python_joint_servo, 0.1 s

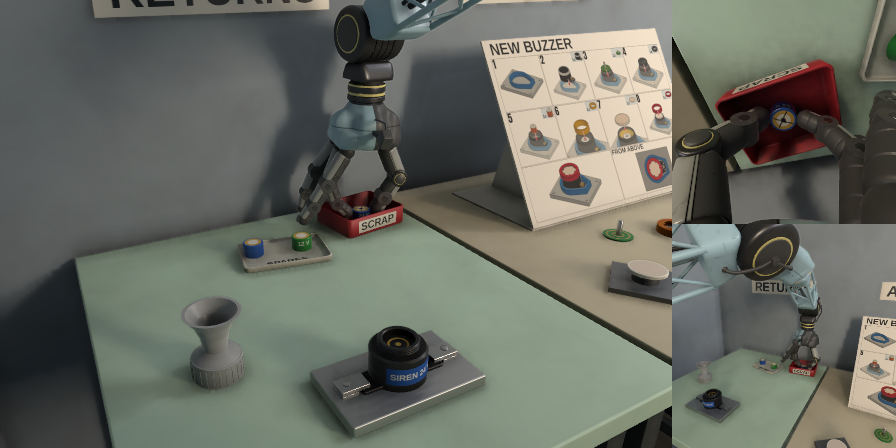R joints 39 66 49 70 -47 64 -68, 874 -195 32, 2 4 -100, 18 98 4, 29, tips 0 -28 175, 30 104 173, 0 25 177, -30 94 176. Torso joints 477. Camera 90 199 374, 84 -37 -39, -41 -91 -2
arm.servo_j([0.681, 1.145, 0.858, 1.227, -0.822, 1.111, -1.189])
arm.gripper.move(0.029)
arm.move_thumb(0.000, -0.028, 0.175)
arm.move_index(0.030, 0.104, 0.173)
arm.move_middle(0.000, 0.025, 0.177)
arm.move_ring(-0.030, 0.094, 0.176)
torso.move(0.477)

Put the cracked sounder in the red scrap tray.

arm.gripper.move(0.037)
arm.move_thumb(0.000, -0.031, 0.175)
arm.move_index(0.030, 0.106, 0.171)
arm.move_middle(0.000, 0.029, 0.177)
arm.move_ring(-0.030, 0.096, 0.175)
